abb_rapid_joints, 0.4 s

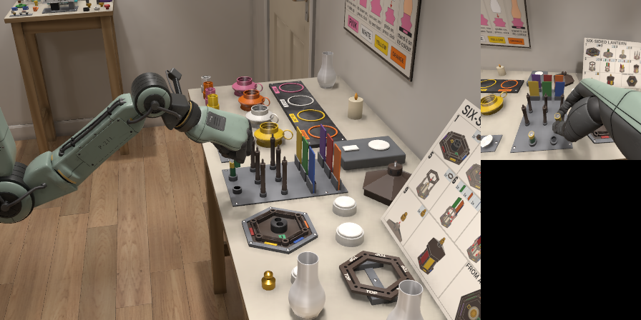R joints 14 1 126 7 -78 35, 594 -53 966, 34 38 -86, 80 -60 5, 0, tips 19 41 148, 22 69 149, 8 52 79, -13 50 71. Torso joints 667. Base. Camera 132 -1091 1556, 36 80 -47, 90 -43 -3
MoveAbsJ [13.8,0.6,126.0,7.4,-78.4,34.5], vmax, fine, tool0;
g_MoveTo 0.2;
Set_thumb [19.4,41.4,148.3];
Set_index [21.6,68.9,149.5];
Set_middle [8.2,52.3,79.5];
Set_ring [-13.3,49.6,70.7];
Set_torso [667.2];
Set_base [0.0,0.0,0.0];

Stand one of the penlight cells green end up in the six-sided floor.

MoveAbsJ [11.4,8.0,128.5,-3.8,-92.7,22.7], vmax, fine, tool0;
g_MoveTo 0.0;
Set_thumb [20.5,52.5,144.9];
Set_index [23.3,58.2,145.7];
Set_middle [8.2,53.3,76.4];
Set_ring [-13.3,50.6,67.7];
